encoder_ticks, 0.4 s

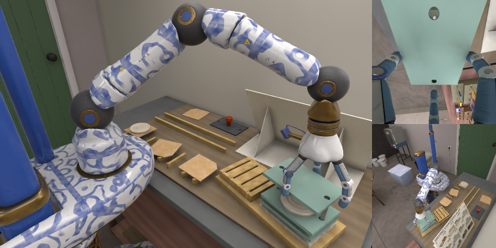R joints 34 49 -40 77 28 58 -33, 350 -498 940, -3 -12 -99, 74 -67 6, 123, tips 0 -73 147, 63 36 147, -54 31 149. Torso joints 537. Base. Camera -169 -596 1360, 61 64 -47, 71 -71 -4
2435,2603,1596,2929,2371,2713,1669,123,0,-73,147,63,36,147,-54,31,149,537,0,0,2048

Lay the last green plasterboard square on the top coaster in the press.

2413,2605,1585,2957,2365,2662,1683,108,-1,-66,148,56,28,149,-53,31,149,537,0,0,2048
